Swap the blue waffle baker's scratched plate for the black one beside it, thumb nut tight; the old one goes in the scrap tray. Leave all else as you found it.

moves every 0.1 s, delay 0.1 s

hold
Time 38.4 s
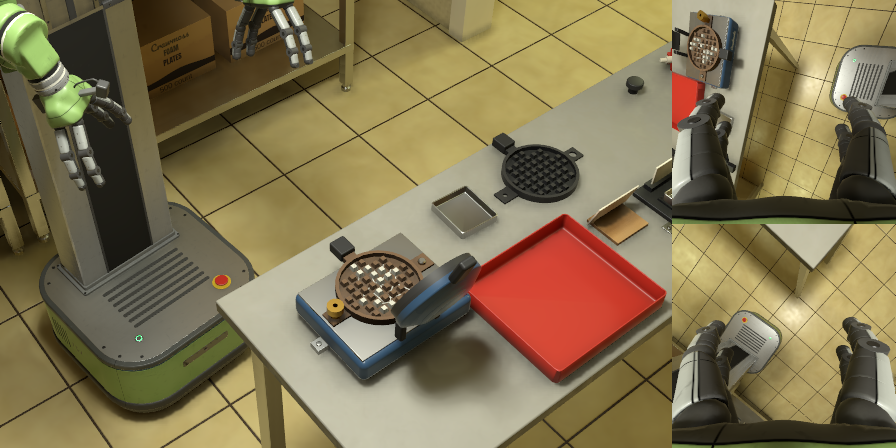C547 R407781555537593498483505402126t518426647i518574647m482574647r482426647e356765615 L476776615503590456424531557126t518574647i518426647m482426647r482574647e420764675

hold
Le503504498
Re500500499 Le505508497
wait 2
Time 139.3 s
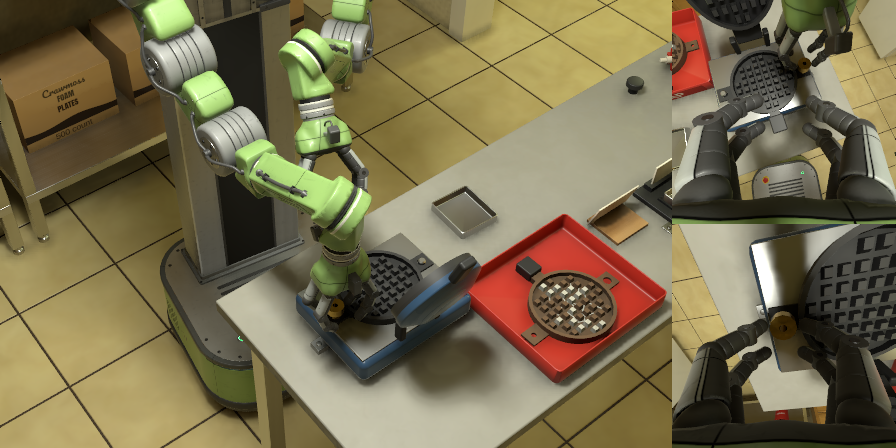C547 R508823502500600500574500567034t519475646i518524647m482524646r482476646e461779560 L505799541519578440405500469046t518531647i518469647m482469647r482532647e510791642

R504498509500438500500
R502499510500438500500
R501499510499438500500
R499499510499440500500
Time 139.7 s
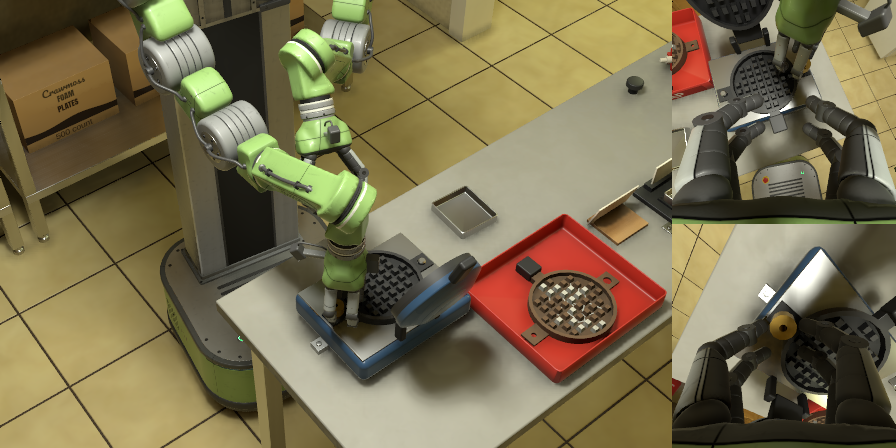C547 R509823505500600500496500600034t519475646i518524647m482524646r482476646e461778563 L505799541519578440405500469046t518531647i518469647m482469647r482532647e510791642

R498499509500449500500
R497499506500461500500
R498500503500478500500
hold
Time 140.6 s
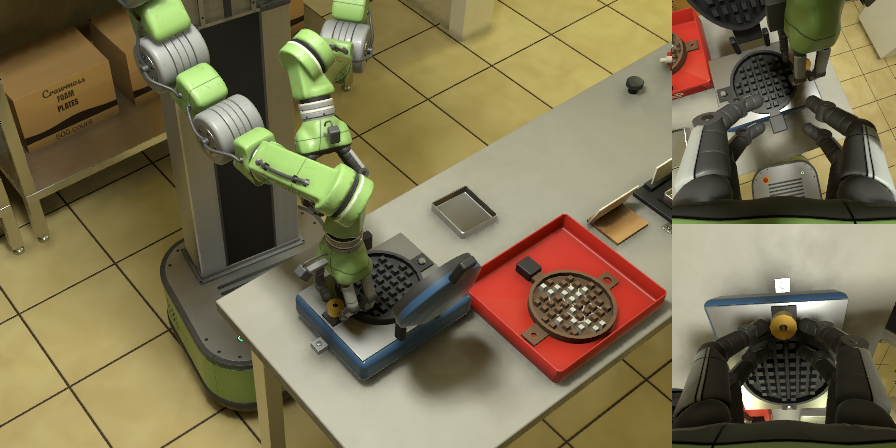C547 R508823508500600500442500581033t519475646i518524647m482524646r482476646e459777565 L505799541519578440405500469046t518531647i518469647m482469647r482532647e510791642

R501500498500518500500t500511500i500488500m500489500r500512500
R502500496500532500500t500506500i500496500m500495500r500505500
R502500494500547500500t500512495i500481492m500484493r500516493
R500500493500557500500t500524487i500462478m500469481r500531481
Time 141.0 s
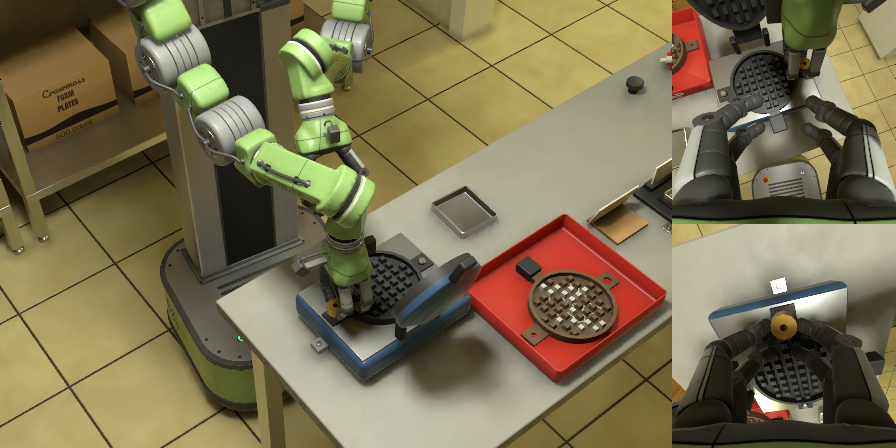C547 R509823506500600500471500596024t519480647i518521648m482516646r482485646e461778563 L505799541519578440405500469046t518531647i518469647m482469647r482532647e510791642

R499500492500561500500t500533479i500452466m500460471r500540470
R497499492500562500500t500533480i500454468m500470478r500530478
R495498493500563500500t500535480i500452467m500469479r500532478
R493498494500563500500
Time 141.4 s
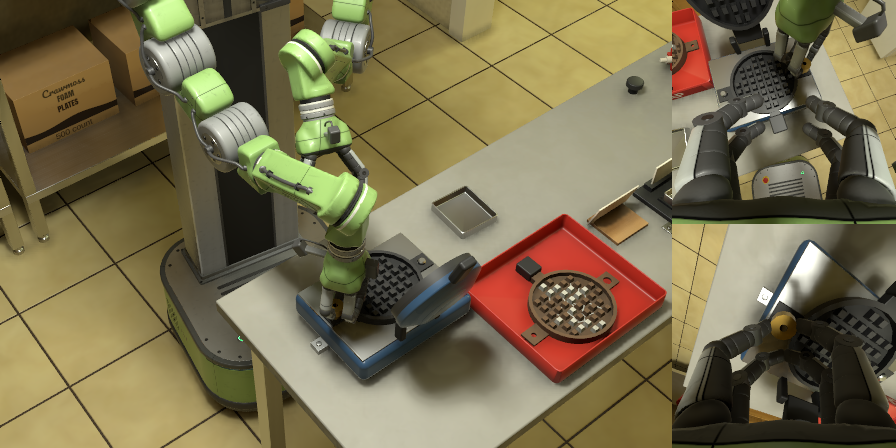C547 R508824503500600500553500585021t519482645i518518646m482505640r482495640e461779561 L505799541519578440405500469046t518531647i518469647m482469647r482532647e510791642

R492498496499563500500
R491498498499563500500
R491498500500563500500
R491499501500563500500
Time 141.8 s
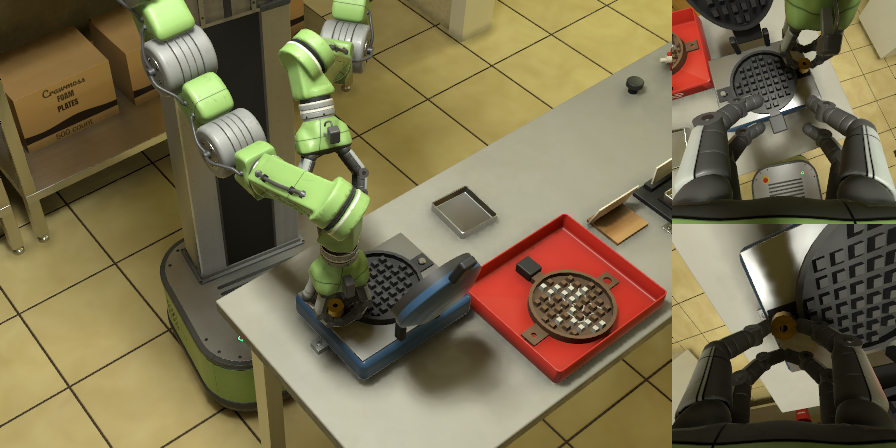C547 R505823501500600500599500512021t518482645i518519646m482505641r482496641e460781560 L505799541519578440405500469046t518531647i518469647m482469647r482532647e510791642

R491499503500563500500
R492498505500560500500
R503499500500478500500
hold
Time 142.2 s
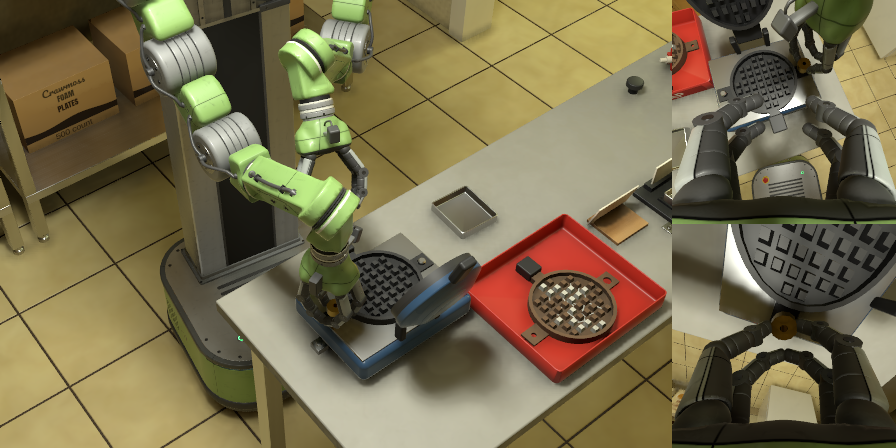C547 R502824502500600500579500438021t517482645i518519646m482505641r482496641e458783561 L505799541519578440405500469046t518531647i518469647m482469647r482532647e510791642

hold
hold
hold
Rt499519492i500472487m500482490r500518490
Rt500499500i500499500m500499500r500501500
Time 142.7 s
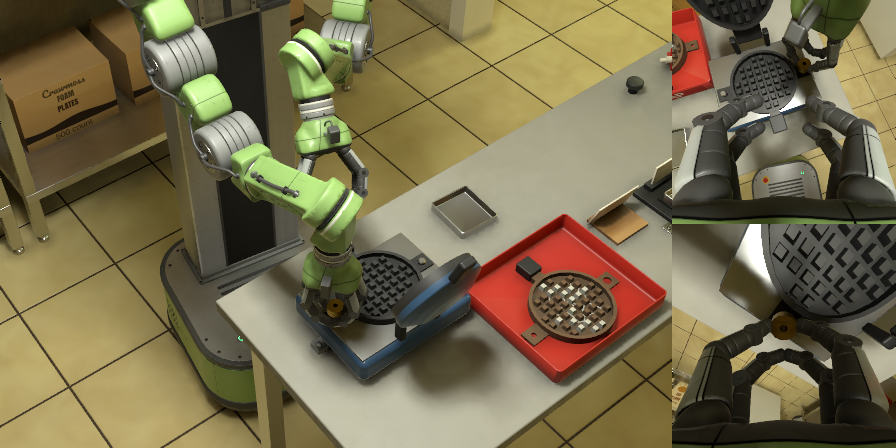C547 R504823501500600500597500476022t520481646i518519646m482506642r482495642e459782560 L505799541519578440405500469046t518531647i518469647m482469647r482532647e510791642

Ri500501500m500501500r500499500
Rt500499500i500501500m500501500
Rt500499499i500501499m500501499r500499499
Rt500498500i500502500m500502500r500498500
Rt499491500i500508500m500514502r500485502
Rt499486501i500513500m500521504r500478504
Rt499490501i500510500m500520504r500479504
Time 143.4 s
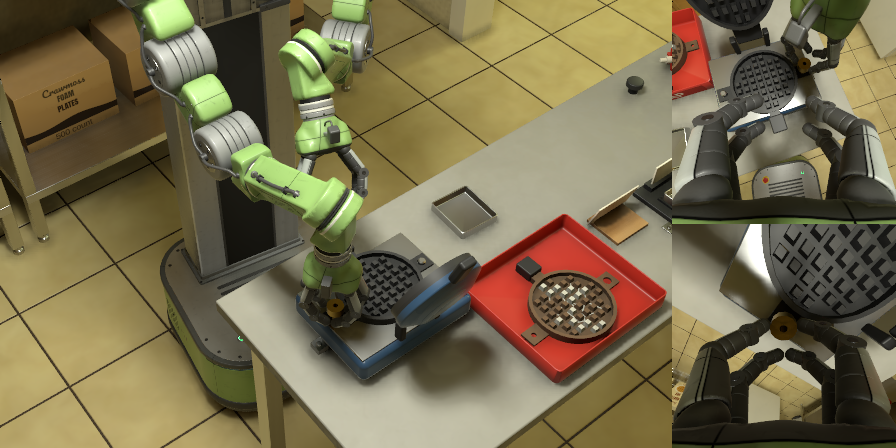C547 R504824501500600500597500477035t519474646i518525646m482514643r482486643e459782560 L505799541519578440405500469046t518531647i518469647m482469647r482532647e510791642

Rt499496501m500514503r500486503
Rr500493501
Rm500504500r500496500
Rm500502500r500498500
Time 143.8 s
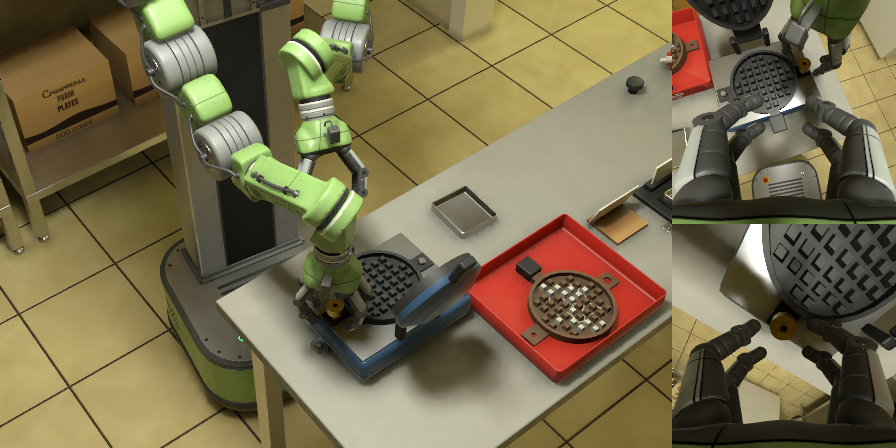C547 R504823501500600500597500477050t518467647i518533646m482532646r482468646e459782560 L505799541519578440405500469046t518531647i518469647m482469647r482532647e510791642

hold
R500497501
R500495501
R500490501
R499485501
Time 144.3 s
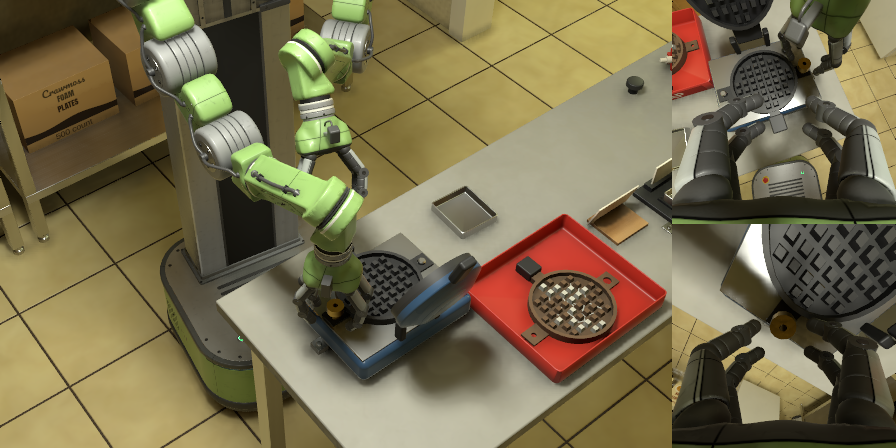C547 R504823501500600500597500477050t518467647i518533646m482532646r482467646e459782560 L505799541519578440405500469046t518531647i518469647m482469647r482532647e510791642

R499478501499500499500
R498473501498500498500
R493468501492500492500
R486464502483500484500e474515523 Le500501499
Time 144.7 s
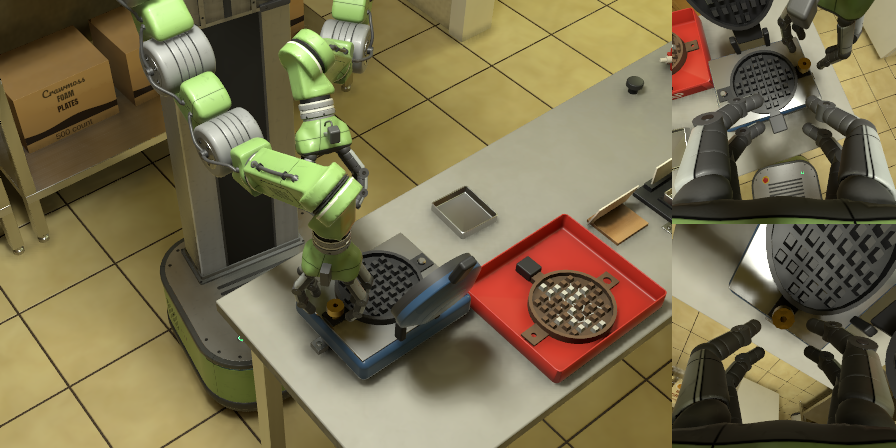C547 R504815501502600499597498477050t518467647i518533646m482532646r482467646e459779560 L505799541519578440405500469046t518531647i518469647m482469647r482532647e510791642

R481466503477500478500
R480470503475500475500
R483478502478500478500
R489485501484500484500
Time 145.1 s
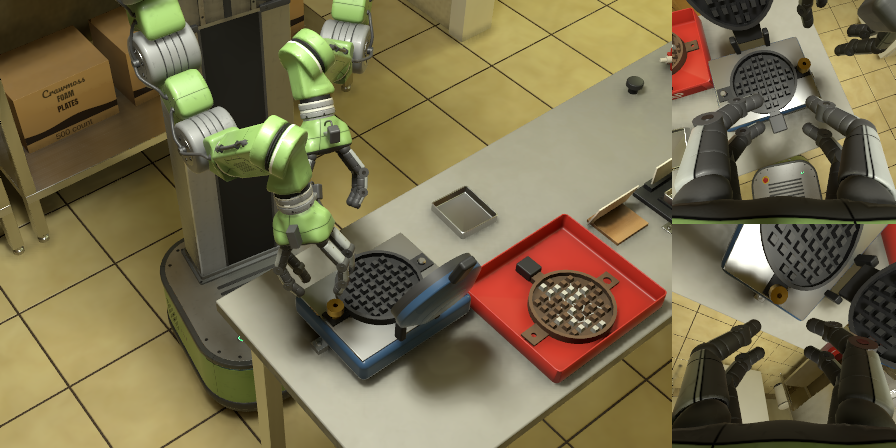C547 R497800501532589467591461484050t518467647i518533646m482532646r482467646e444792574 L505799541519578440405500469046t518531647i518469647m482469647r482532647e510791641

R495491500490500491500
R498496500495500496500
hold
hold
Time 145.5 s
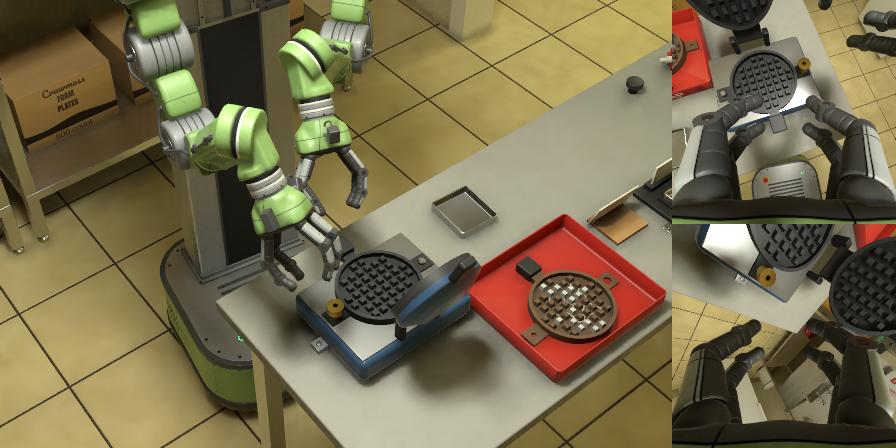C547 R495797500542580457586450489050t518467647i518533646m482532646r482467646e440796579 L505799541519578440405500469046t518531647i518469647m482469647r482532647e510791641

hold
hold
hold
hold
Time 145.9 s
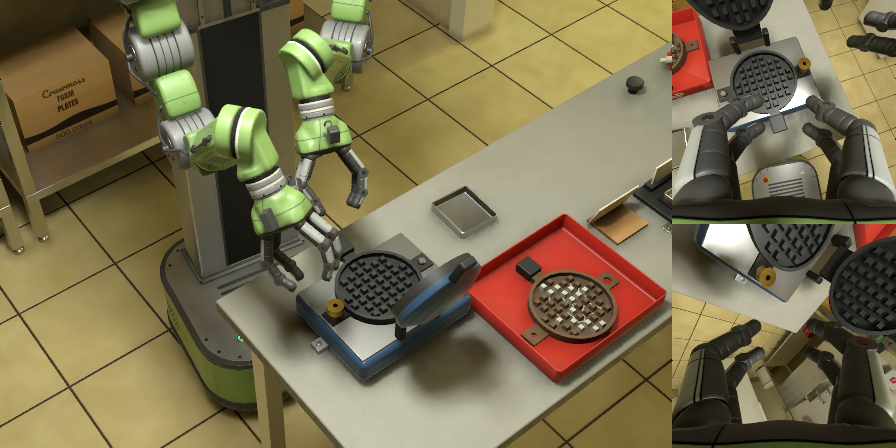C547 R495797500542580457586450489050t518467647i518533646m482532646r482467646e440796579 L505799541519578440405500469046t518531647i518469647m482469647r482532647e510791641

hold
hold
hold
hold
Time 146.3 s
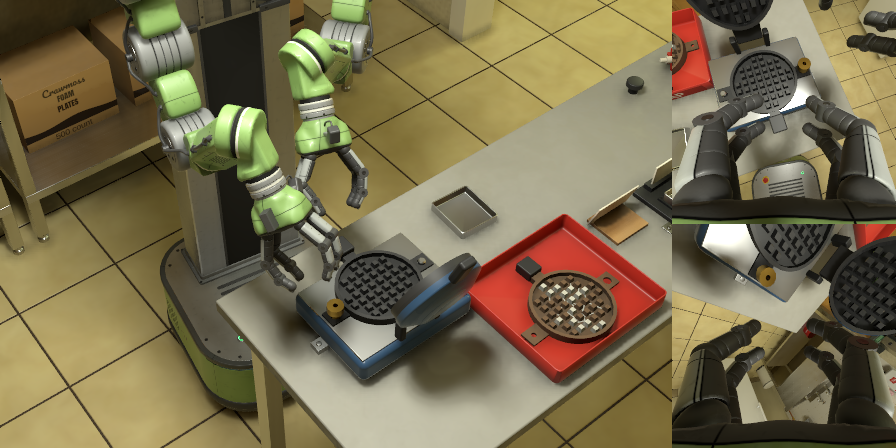C547 R495797500542580457586450489050t518467647i518533646m482532646r482467646e440796579 L505799541519578440405500469046t518531647i518469647m482469647r482532647e510791641

done
